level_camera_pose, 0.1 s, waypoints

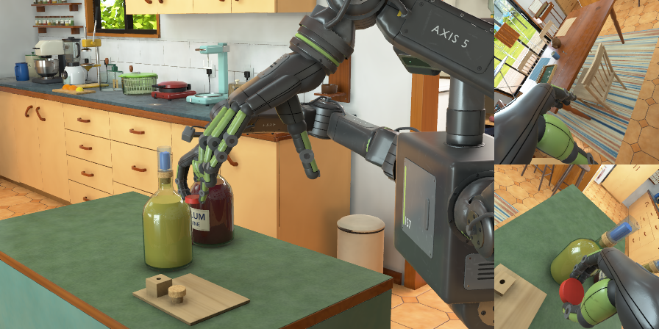R -132 425 1541, -1 100 -1, -71 0 70, 37, tips 15 19 124, 23 71 125, 7 72 125, -10 42 57, -22 41 51. L 14 180 756, 0 100 0, 100 0 10, 96, tips 15 12 123, 21 -106 124, 4 -106 125, -13 -107 122, -28 -104 102. Base. Camera 643, 0 22 98, 100 2 0
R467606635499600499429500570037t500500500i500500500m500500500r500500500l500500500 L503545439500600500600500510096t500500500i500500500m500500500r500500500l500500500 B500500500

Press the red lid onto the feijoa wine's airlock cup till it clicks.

R469594641499600499427500569022t501510498i499494499m500494499r501499500 L504545439500600500600500510096
